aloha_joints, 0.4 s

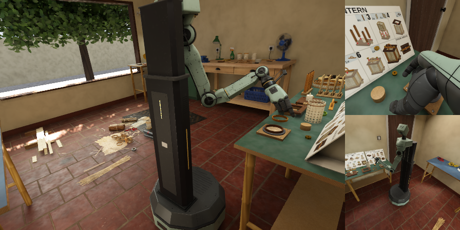R joints 58 13 109 -42 -94 97, 255 -548 103, 21 -50 -84, -92 -39 0, 49, tips 20 9 149, 19 103 150, 8 53 89, -13 48 80. Torso joints 610. Base. Camera -828 -713 499, 67 64 -37, 67 -74 -8
[1.006, 0.224, 1.905, -0.733, -1.642, 1.687, 0.43, 0.020, 0.009, 0.149, 0.019, 0.103, 0.150, 0.008, 0.053, 0.089, -0.013, 0.048, 0.080, 0.610, 0.000, 0.000, 0.000]

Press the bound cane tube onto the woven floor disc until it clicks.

[0.943, 0.315, 1.805, -0.696, -1.510, 1.703, 0.43, 0.020, 0.009, 0.149, 0.019, 0.103, 0.150, 0.008, 0.053, 0.090, -0.013, 0.049, 0.079, 0.610, 0.000, 0.000, -0.001]
